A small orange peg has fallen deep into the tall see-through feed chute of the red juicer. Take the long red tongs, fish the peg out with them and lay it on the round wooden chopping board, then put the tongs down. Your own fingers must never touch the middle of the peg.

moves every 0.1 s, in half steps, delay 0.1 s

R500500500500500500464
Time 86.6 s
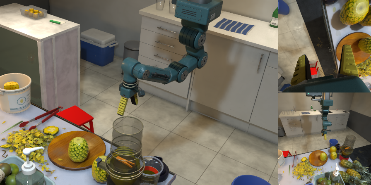C532 R502743597500600500446500416092e561708637

R493502506500498500500
R484504513499492502500
R464508528498484504500
R443512547498476504500
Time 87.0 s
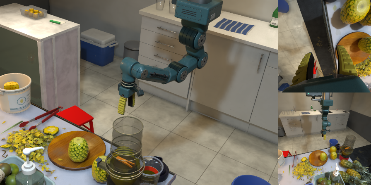C532 R500744599499600500450499413061e561708637

R428510561498470506500
R423506567498466506500
R423502573498464506500
R424498576498464504500
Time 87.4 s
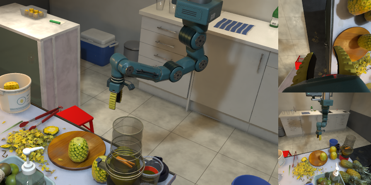C532 R484746612497600497471496404056e555708638

R427496578498464504500
R429494578500462504500
R430490581499462506500
R432490582499464506500
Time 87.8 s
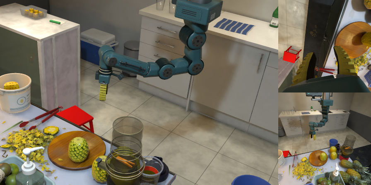C532 R469745629496600494499494400056e545706640

R436490583500464504500
R440488583500464504500
R442486584499464506500
R444486585499462506500
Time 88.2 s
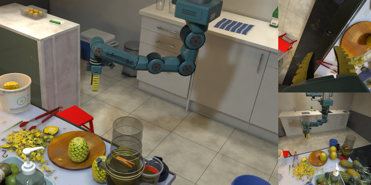C532 R455742647495600492526493404056e532702645

R446484586499462506500
R449484587499464506500
R453484589499464508500
R455484590499464508500
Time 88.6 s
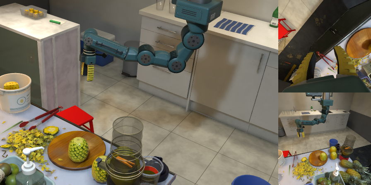C532 R444739666494599489552493415056e521695653

R456484588501464509500
R460482587501464509500
R466482585501466509500
R467484582500468511500
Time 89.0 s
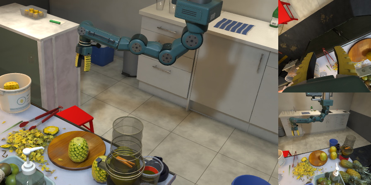C532 R435736685492599486573496432056e510686663

R475488563499474508500
R484490541499484506500
R492494518500492504500
hold
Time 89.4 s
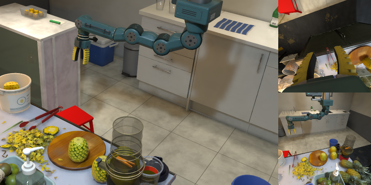C532 R431734697490598483583499445056e504676672

R497500501502500501500
hold
hold
R500504500
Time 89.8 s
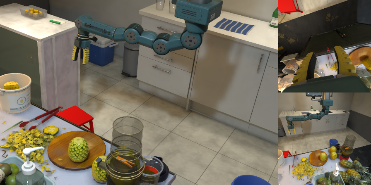C532 R431734697489598484583500445056e504676672

R500512500e500532500
R500524500e502544501
R503536499e500544500
R498542499e500544500
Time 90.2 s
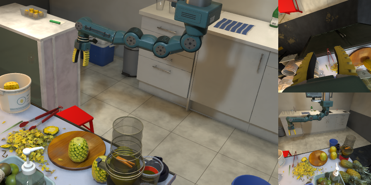C532 R431738697489598484583500445056e504681672

R500554500e500552500
R500558500e500552500
R499552502e500548500
R500546500e500544500
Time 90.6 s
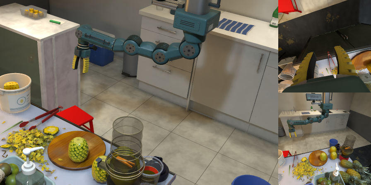C532 R431749697489598484583500445056e504691672

R500538500e500540500
R500538500e500540500
R500538500e500540500
R500540500e500538500
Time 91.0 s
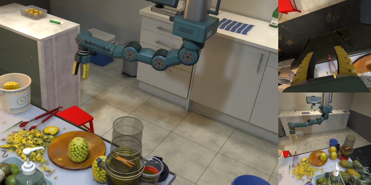C532 R431758697489598484583500445056e504701672

R500538500e500536500
R500534500e500534500
R500530500e500534500
R500532500e500534500
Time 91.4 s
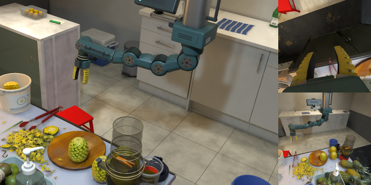C532 R431766697489598484583500445056e504709672

R500534500e500534500
R500534500e500534500
R500534500e500534500
R500532500e500532500
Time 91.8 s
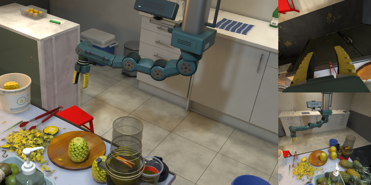C532 R431773697489598484583500445056e504716672

R500526500e497530501
R500514500e497522501
hold
hold
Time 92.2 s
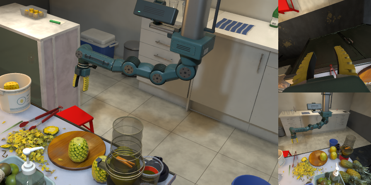C532 R431778697489598484583500445056e504722672

hold
hold
hold
B500504500
B500513500
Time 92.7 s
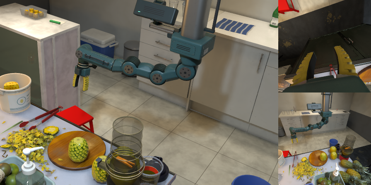C532 R431778697489598484583500445056e504722672

B500526500
B500539500
B501550500
B501558501
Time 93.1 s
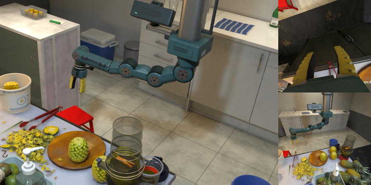C532 R426778689489598484583500445056e498722664

B500562501
B500563500
B501561500
B501557500
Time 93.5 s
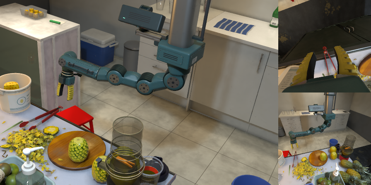C532 R411778666489598484584500445056e484722642

B501549500
B500539500
B500528501
B501515501
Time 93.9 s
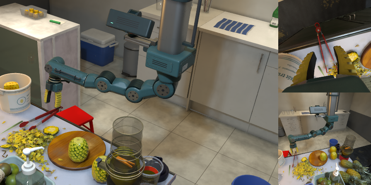C532 R399777648489598484584500445056e472722623

hold
hold
hold
hold
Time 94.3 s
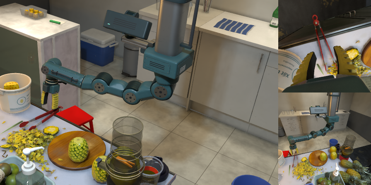C532 R397778645490598484584500445056e470722620

hold
hold
R500510504
R501524509
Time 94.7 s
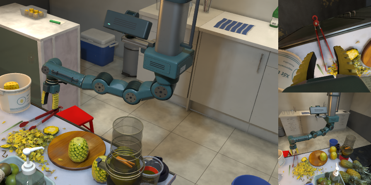C532 R397778645489598484584500445056e470722620

R502538512
R501548509
R497552501
R495546496
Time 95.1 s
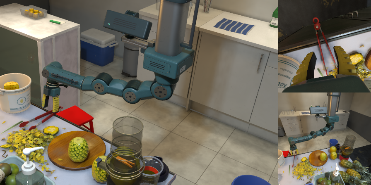C532 R397785647490598484584500445056e469724621

R494534493502502501500
R495522496
R499512497500500500500
hold
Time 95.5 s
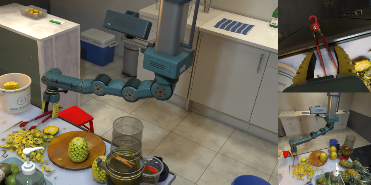C532 R396793646489598484583500445057e468725621

R500504500
R500504500500500500490
R500504500500500500490
R500504500500500500490
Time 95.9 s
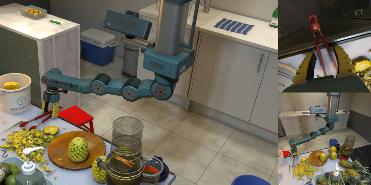C532 R396793646490598484583500445056e468724621

R503504499500500500479
hold
hold
R500504500
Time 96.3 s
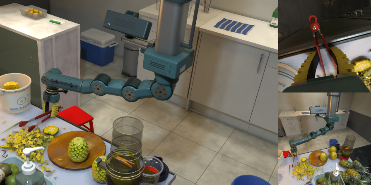C532 R396793646489598484583500445032e468725621

hold
R502504501
R507504509
R514504519
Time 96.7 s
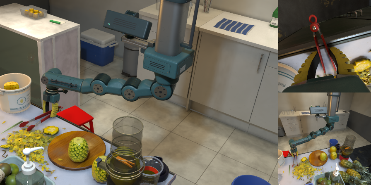C532 R396793646490598484583500445031e468724621

R523504532
R529506539
R529510543
R528510540
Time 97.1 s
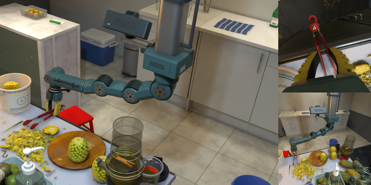C532 R400793652489598484583500445031e471728624

R523510534
R517510522
hold
R501500503
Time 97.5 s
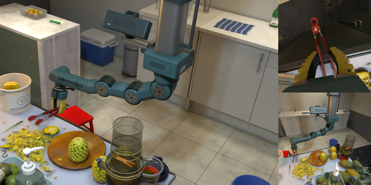C532 R405795659490598484583500445031e473730627

hold
R500500500500500500490
R500500500500500500490
R500500500500500500490
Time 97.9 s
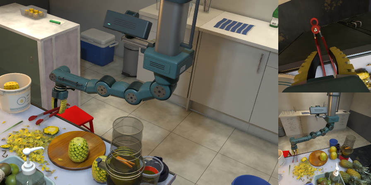C532 R405795659490598484583500445030e473730627

R500500500500500500490
R500500500500500500490
R500500500500500500491
R500500500500500500492
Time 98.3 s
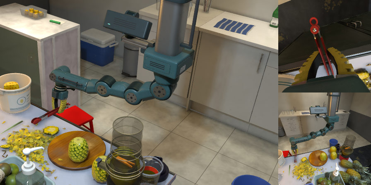C532 R405795659490598484583500445017e473730627

R498500499500500500495
R498500499500500500495
hold
R500494500
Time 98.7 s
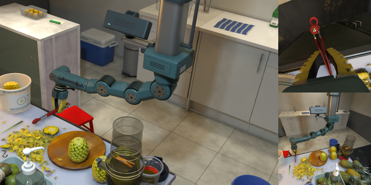C532 R405795659490598484583500445010e473730627

R500480500
R503458493
R510434482
R518420469
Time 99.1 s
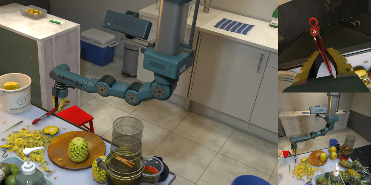C532 R405791659490598484583500445010e474730627

R525416456
R525428456
R521450467
R512472483
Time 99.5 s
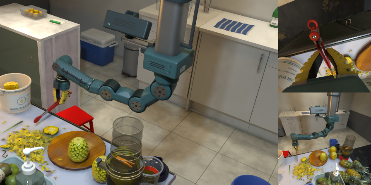C532 R410774651489598485583501445010e479733622

R505488493
hold
hold
hold
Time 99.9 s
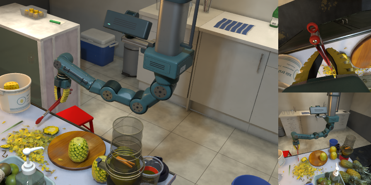C532 R411770648490598484583500445010e480733621

hold
hold
hold
hold
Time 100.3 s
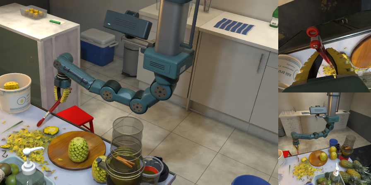C532 R411770648490598484583500445010e480733621

hold
hold
hold
hold
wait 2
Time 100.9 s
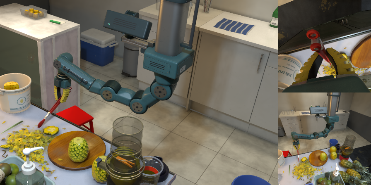C532 R411770648490598484583500445010e480733621

hold
R494486493495504502500
R488470482490508502500
R479446467485512504500
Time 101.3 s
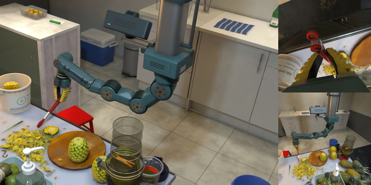C532 R411768647489598482582499443010e480732621

R473428451478518506500
R471416442472522503500
R469414436471522503500
R469416430471524501500
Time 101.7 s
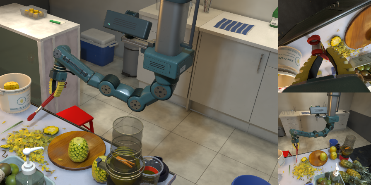C532 R405753637483593468574491433010e478725620

R473422425470526498500
R475426422469526496500
R478426421470526494500
R481428418471524492500
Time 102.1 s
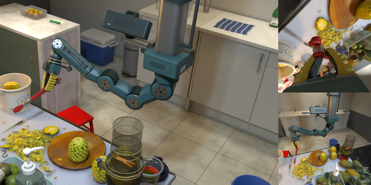C532 R399737620477585453559474424010e476716618

R485432418472524490500
R490434417473524486500
R494434417474524484500
R499432417475522483500
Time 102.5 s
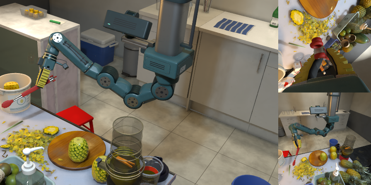C532 R396722602475577442541454421010e476709613

R503432416474520480500
R507432418475520478500
R512432420477520477500
R519432421478518475500
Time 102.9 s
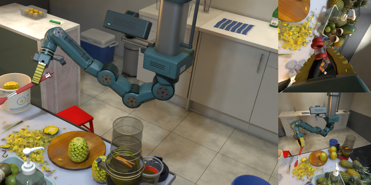C532 R397707584476570432520435426010e476703607

R523432421478516475500
R526436424479516473500
R530434426480516472500e504482476
R535436428480514470500e501488477
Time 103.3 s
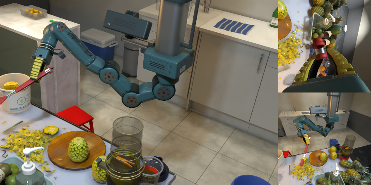C532 R404691565481562424494422438010e479695600

R537438429480512470500e506486476
R541444430481510468500e510482476
R543448431484510467500e506488476
R546452435486508466500e506488476
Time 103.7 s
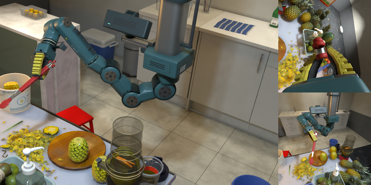C532 R411680552488556418472419448010e480693596

R547454437487506464500
R549456441489506465500
R550460443490506463500e507494479
R552460446492504464500
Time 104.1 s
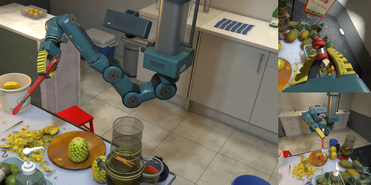C532 R422670538498551414449426457010e482689591

R553460449492504462516
R557458453494502463500e510490482
R558462457496502463500e505496483
R559460460496500463500
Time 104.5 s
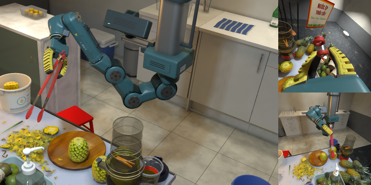C532 R434662527510546412429442461026e484687587

R560458463497500462500
R561458465500500461500e508490486
R561460470501500461500
R564460473503498462500e508494486
